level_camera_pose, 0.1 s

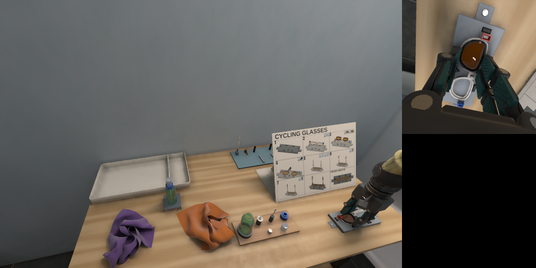R 587 636 347, 1 100 -1, -20 1 98, 36. Base. Camera 677, 0 59 81, 100 0 0
R647659337501600499480501598036 B500500500

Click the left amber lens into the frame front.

R647659337501600499480501598026
